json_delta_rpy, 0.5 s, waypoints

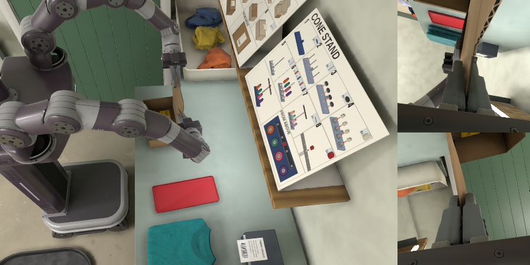R 537 -35 155, -15 91 -38, -99 -14 5, 7. L 532 90 214, 4 -86 -50, 100 7 -4, 6. Base. Camera 441 -700 1075, 14 53 -83, 99 -15 7

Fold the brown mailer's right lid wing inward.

{"right": {"position": {"x": -0.4, "y": -0.1, "z": -3.9}, "rotation": {"roll": 0.0, "pitch": 0.0, "yaw": 0.1}, "grip": 0.00}, "left": {"position": {"x": -1.2, "y": 8.8, "z": 2.6}, "rotation": {"roll": 0.0, "pitch": 0.1, "yaw": 0.1}, "grip": 0.31}, "base": {"forward": -0.2, "left": 0.1, "turn_left": 0.0}}
